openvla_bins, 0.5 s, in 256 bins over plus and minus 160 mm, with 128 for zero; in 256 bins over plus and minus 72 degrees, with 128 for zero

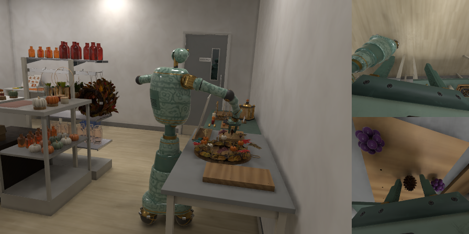R 511 136 2335, -11 88 46, -97 0 -25, 48. L -117 -253 2767, -4 98 22, 45 -17 87, 80. Base. Camera 683, 4 -98 -22

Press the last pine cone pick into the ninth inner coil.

128 128 129 128 128 128 73 128 128 128 128 128 128 185 128 128 128
